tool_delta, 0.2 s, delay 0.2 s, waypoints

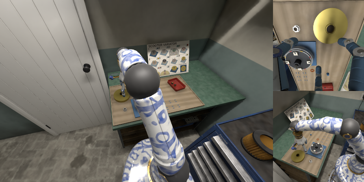R -64 517 512, 2 100 -1, 29 1 96, 108, tips 0 -64 147, 53 31 147, -52 30 147. Base. Head -8 47. Camera 644, 0 73 69, 100 0 0

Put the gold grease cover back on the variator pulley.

R561515531500502500469t500512500i484491498m517490496 B500500500 E500500
